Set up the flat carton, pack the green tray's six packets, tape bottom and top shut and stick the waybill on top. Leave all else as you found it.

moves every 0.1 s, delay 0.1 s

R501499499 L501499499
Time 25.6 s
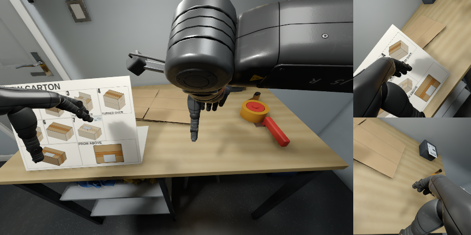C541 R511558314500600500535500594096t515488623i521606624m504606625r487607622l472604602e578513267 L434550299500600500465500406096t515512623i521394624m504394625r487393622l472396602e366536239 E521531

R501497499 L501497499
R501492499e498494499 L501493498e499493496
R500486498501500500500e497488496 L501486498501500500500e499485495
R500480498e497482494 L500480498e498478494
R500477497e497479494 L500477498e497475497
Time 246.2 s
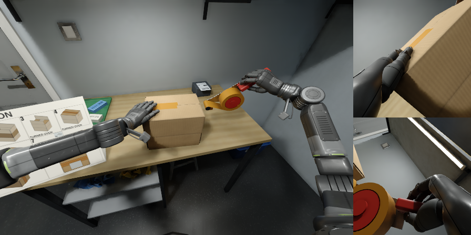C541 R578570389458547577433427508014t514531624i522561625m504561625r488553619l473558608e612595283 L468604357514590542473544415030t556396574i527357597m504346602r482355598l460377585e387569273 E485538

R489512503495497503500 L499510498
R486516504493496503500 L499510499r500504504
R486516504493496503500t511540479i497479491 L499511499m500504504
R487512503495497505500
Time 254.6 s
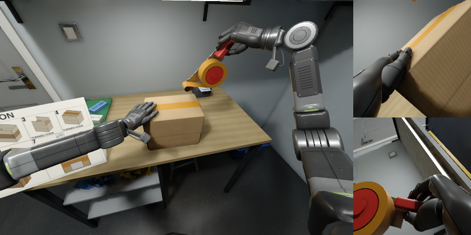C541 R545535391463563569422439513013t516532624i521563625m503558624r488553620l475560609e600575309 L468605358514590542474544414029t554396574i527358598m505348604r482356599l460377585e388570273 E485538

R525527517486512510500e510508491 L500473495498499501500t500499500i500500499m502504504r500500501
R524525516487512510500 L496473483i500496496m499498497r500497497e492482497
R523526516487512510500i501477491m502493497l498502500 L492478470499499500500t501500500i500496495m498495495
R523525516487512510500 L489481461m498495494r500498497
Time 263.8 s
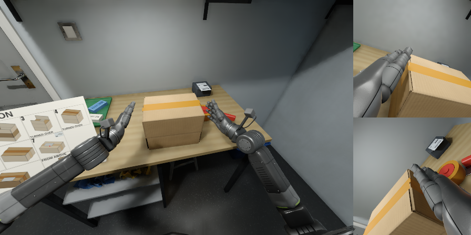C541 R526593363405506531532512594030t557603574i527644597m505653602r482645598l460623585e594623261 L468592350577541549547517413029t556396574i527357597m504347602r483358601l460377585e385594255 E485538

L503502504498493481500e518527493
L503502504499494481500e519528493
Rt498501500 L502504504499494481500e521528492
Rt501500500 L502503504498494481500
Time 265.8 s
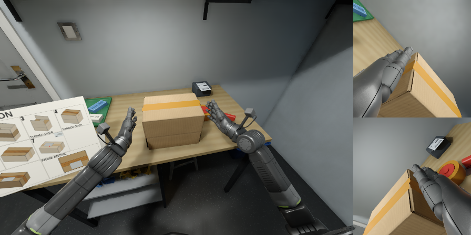C541 R526593363405506530531511594029t555604574i527644597m505653602r482645598l460623585e594623262 L470593354579506561561488422029t556396574i527357597m504347602r483358601l460377585e400614249 E485538

R479519511511502502500t501500500 L517517519511501501500
R478519512512502502500 L519519521513501502500
R482514509509501502500 L517516517510501502500
R487507503505500501500 L512509508
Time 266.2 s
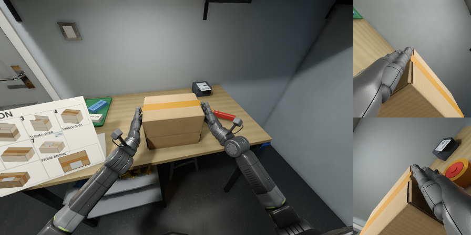C541 R518600368405499532532499595029t556604574i527644597m505653602r482645598l460623585e588626262 L477600361580499560560502420029t556396574i527357597m504347602r483358601l460377585e414622249 E485538

R491501499 L508502502r499498497e510503502
R491499498 L507499500r499497496e506501503
R492495498499500500500 L506494500499500499500e501498506
R494488498497500499500 L505487500497500499500r499497496e494493511
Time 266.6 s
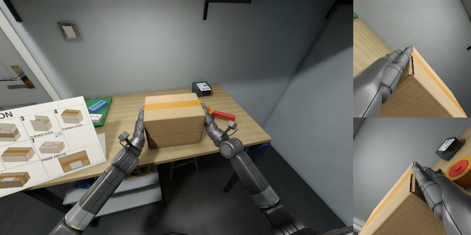C541 R516600368406498533533498594030t556604574i527645595m504655600r482646596l460623585e585627262 L479600362580499560560502420029t556396574i527357597m504347602r483357600l460377585e416623250 E485538

R494481498493499498500i500498502 L505479501493501498500r499497496e486483519
R494475499487499498500m500498503 L505475502487501498500t501501500r499497496e480473527
R493475499483500497500t500499501r500498502 L504475502483501498500r499497495e479467531
R493477499481500497500i500498503l500499501 L504478501481501498500t500501501r499497495e482467531
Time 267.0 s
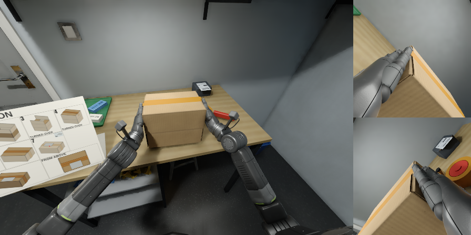C541 R516594368406504533533509594030t555604574i527645595m504655600r482646596l460623585e581628265 L479593363580503560560491420029t555396574i527357597m504347602r483356599l460377585e410617255 E485538

R493481499480500497500i500498503 L504482501480501498500r499497495e488468529
R494483499480500497500t501499501m500497503r501498502 L504484502479502498500t500500501r499498495
R494485499480500496500t500499501i500498502 L505486502479502499500r499496493
R493487499480500496500i500499501m500498502r500498503 L504488503480502499500t501500500r500498497
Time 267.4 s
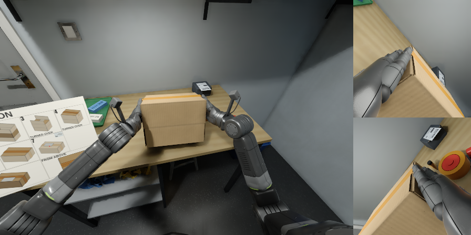C541 R516588369407516532535532588030t554604574i527644596m504654601r482645597l460623585e577626276 L479587364581515556558468425029t555396575i527357597m504347602r482354597l460377585e404605265 E485538

R493489499480499497500t500500501i500498501m500498503 L504490503480502499500r501501502
R493492499481499497500i500498502m500497503r500497503 L504493503480502499500t502501500
R493494500480500497500i500497503r501498502 L504496503479502499500t502501500e505475522
R493496500480500497500t502499500r501498502 L504498503479502499500e507476520
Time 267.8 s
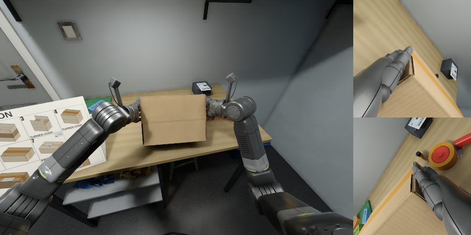C541 R515585369408527527538553576029t554604575i527644596m504654601r482645597l460623585e575619289 L478585365583527549555447435030t557396574i527357597m504347602r482355597l460377585e404596273 E485538

R493499500480500497500i500497503r501498502 L504500503479502499500t499500500e509478519
R494501501481500498500t503499500 L504502503480503499500
R493504501481499498500i500497504m500497503e494481522 L504505504480503499500
R493505501481499498500i500498503m500497504r500498503e500479521 L504507504480503499500t499500500
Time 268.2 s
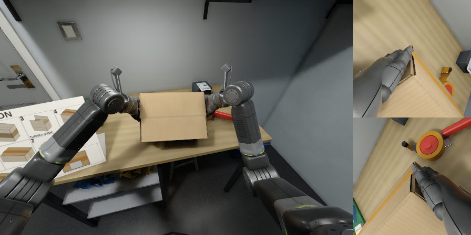C541 R515586371409536521541570558029t555604574i527643597m504653602r483645597l460622585e572612299 L477586367585536539552430451030t555396574i527357597m504347602r483355597l460377585e406588280 E485538

R494507501480499498500t502499501i500497504e504477519 L504509504480502499500
R494510502480500498500t502498501i500497503e504478517 L505512504480502499500t499500500
R494512502481500498500t503498501m500497503r500498502e504479515 L505513504480502499500
R494514502481499498500t499500501r500499501e503480514 L505515504480503499500t501500500
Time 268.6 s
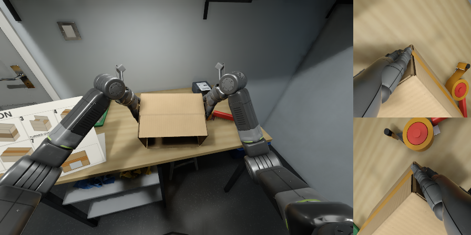C541 R514592372411544510545583534030t558603574i527643597m504653602r482645598l460622585e574602307 L477591369587543525549417473029t553396574i527356597m504347602r483355597l460377585e413581286 E485538

R494514503483499499500t497501501e503482512 L505515504482503499500t502500500r499501501
R494514503485499499500t500499500r500499501e502483510 L506515503484502500500
R494514502487499500500t503499500e502485508 L506515502487501500500
R494513501488499500500t502499500e502486508 L506515501488502500500t502501501
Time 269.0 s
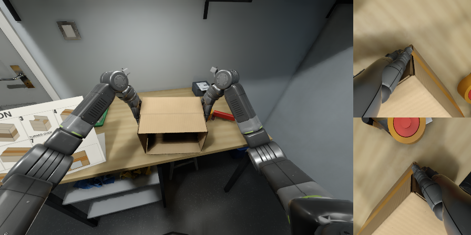C541 R514597373412547501546587518029t555604574i527643597m504653602r483645598l460622585e576597310 L477597371587546515548413490029t555396574i527356597m504347602r482355597l460377585e418577289 E485538

R494514501490499500500i499498503m500498503e503488507 L506516501490502500500
R494514500493499500500e504491504 L506515500493502500500
R494510499e503494502 L506512499496501500500t502501501
R494504498i499498502m500498502e501497501 Lt501501501r501500500
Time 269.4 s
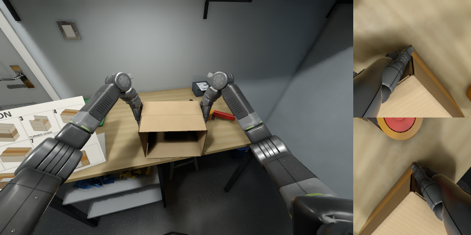C541 R514604374412547495547588507029t555604574i527643597m505654602r483645598l460622585e578592312 L476603372588547509547412500030t557396574i527356597m504347602r482355597l460377585e424574292 E485538

Ri499498503m500497503 L506502497t501501501
Ri499498502
Rm499498502
R496500498i499499501 L506500498t499500500
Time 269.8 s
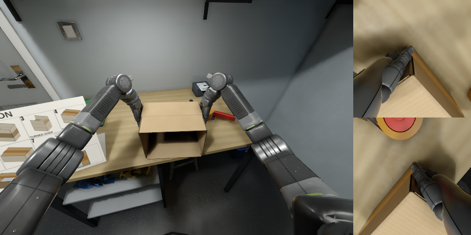C541 R514604375413548495548588507029t556604574i527643597m504653602r483645598l460622585e579591312 L476604372588547510547412501031t558397575i527356597m504347602r483355598l460377585e425575293 E485538

R502500497501499502500i499498502 L501500496502502500500
R507501497504499502500 L495500495505502501500t497499500
R508502495510500502500i500498502 L493501493510501501500
R505501492516500502500t499500500i501500500m501500500r500501499 L495501491515501502500
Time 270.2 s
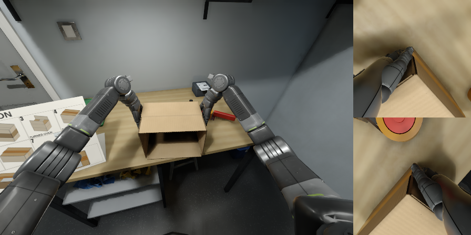C541 R516605374412547498547588513028t557603575i526642599m504652604r483644599l460622585e582593309 L475605371588547512547412495030t556397575i527356597m504347602r483355598l460377585e421578290 E485538

R502501489519500502500t499501500i501502498m501501498 L498502489519500502500
R501501489520500502500m500502498 L499502489520500501500
R501502490520500502500 L499503489520500501500
R500503491520500502500 L500503490520500501500
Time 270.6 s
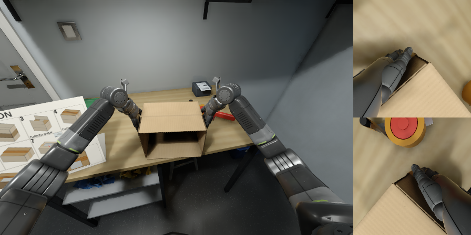C541 R517606371411544510544582536030t556604574i527643597m504654602r482645598l460622585e591600301 L474606368587544524549418472030t555396575i527356597m504347602r483355598l460377585e411588282 E485538

R500504491520500502500 L500503490521500501500
R501503490520500502500 L500503490521500501500
R500503490520500502500 L500503490520500501500e485519477
R500503490521500502500 L500503491520500501500
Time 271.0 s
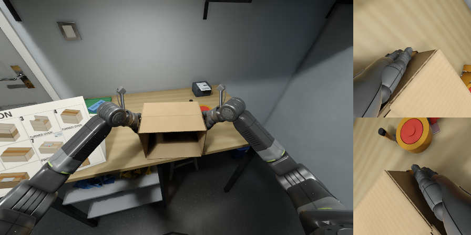C541 R517607368410537521542570557030t556604574i527643597m504654602r482645598l460622585e597605290 L475607365586538535551430450030t555396575i527356597m504347602r483355598l460377585e405597273 E485538

R499504491521500502500 L500504491520500501500
R500503491520501502500 L500504490520500501500
R500503491520501502500 L500503490521500501500
R500503490520500502500e506513470 L500503491521500501500
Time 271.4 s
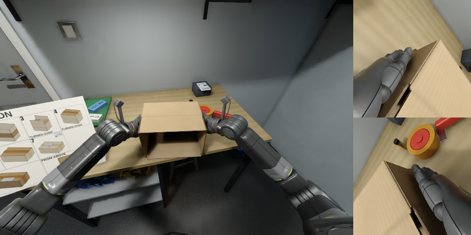C541 R517609366409529529541555573030t556604574i527643597m504654602r482645598l460622585e600609282 L475609363585530543552445435030t555396575i527356597m504347602r483355598l460377585e402603266 E485538

R500504490520500502500e503513469 L500504491520500501500
R500504491520500502500 L500504491520500501500
R500504491520501502500 L500504491520500501500
R500505492520501502500 L500505491520500501500
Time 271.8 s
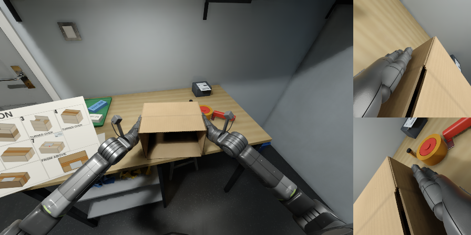C541 R517610363408518536540534585030t556604574i527643597m504654602r482645598l460622585e602615270 L475610360585518549553466422030t555396575i527356597m504347602r483355598l460377585e402612256 E485538

R500505492521501502500 L500504492521499501500
R500504492521500502500 L500504492521499501500
R500504492520500502500 L500504492520500500500
R499504492519500502500 L501505493519500500500
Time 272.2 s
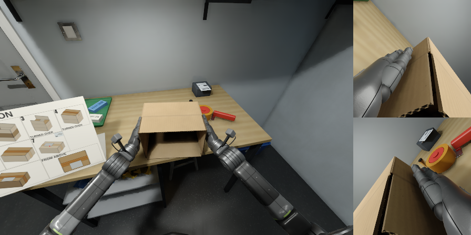C541 R517612360408503539539507592030t556604574i527643597m504654602r482645598l460622585e594624255 L475611357585504553553493416030t555396575i527356597m504347602r483355598l460377585e411624243 E485538

R496503495512501501500 L504504496513500500500
R493500498 L507501498
R490499499501500500500 L508499500
R490498499 L508499501499499500500
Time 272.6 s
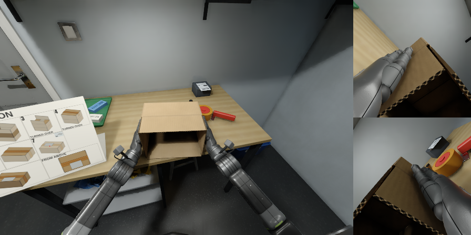C541 R516612359408498540540497592030t556604574i527643597m504654602r482645597l460623585e589627251 L478612356585498553553503415030t555396575i527356597m504347602r483355598l460377585e418628240 E485538

R493492499497500500500 L506492501497500500500
R494485500494499500500r500499501 L505484501494500499500i500500499e486491513
R495478501489499500500m501499501 L503479502488501499500i500500499e475482522
R495477502484499499500e521484529 L503479503483501499500i500501500m500501501e472476528
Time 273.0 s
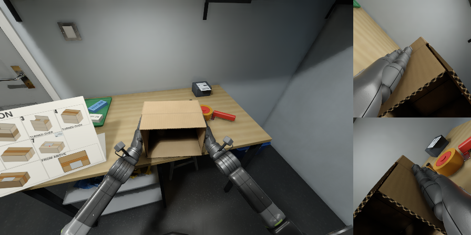C541 R515608359409502541541504591030t555604574i527644596m504654601r482646596l460623584e590626254 L478608356584501554554496416029t555395573i527356596m504347601r483355597l460377585e414625243 E485538

R495478503480499499500r500498502e521480535 L503480503480501499500m500500501e473472532
R496480503479499498500m501498502 L504482503479501499500m500501502
R496484503479498498500 L503485504479501500500t500501502i500499499m500501501
R496485503480498498500 L503486505479502499500m500501501
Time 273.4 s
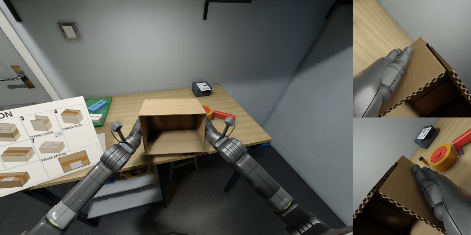C541 R515602361409514539541528587029t555604574i527644596m504654601r482646596l460624584e597619267 L478601358584513553554472421029t555395573i527356596m504347602r483355597l460377585e406615254 E485538

R495487504480498498500r501498503l501498502 L503489505479502499500t501501502i500500501
R495488505479498498500t501499501m501498502 L503490505479502499500
R495490506479498499500r501497503l501498503 L503492505479502500500t501502502m501501501
R495491506479498499500m500498503 L503493506479502500500t502502502
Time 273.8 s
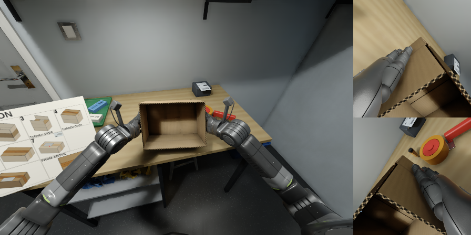C541 R514599363409526533542550576030t555604574i527644596m505654601r483646597l460623584e598612281 L478598360585525547553450431029t555396574i527356596m504346602r483355597l460377585e404606265 E485538

R495494506479499499500i500499500m500497503 L504495507479502499500t501502503e505474528
R495496506480499498500m500498503r500497503 L504497507479501499500
R495498507480498499500i500499501r500497504 L504499507479501499500i500501501
R495499507479498499500m500498503r500496504 L504501507479502499500t501502502
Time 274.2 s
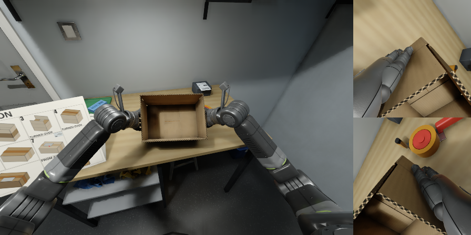C541 R514598366410536526544566562029t555604574i527643596m505654602r483645597l460623585e595608290 L478598363585535540552434446030t556396574i527356596m505347602r483355597l460377585e406599272 E485538

R495500507479498499500i500500501m500498502 L504503507479502498500
R494502508479498499500m500499501r500497504l500498502 L503505508479502498500t500501502m499500501
R494505509480499499500 L503507508479502498500
R494507509480499499500m500498502r500497504 L504508509479502499500i499500501
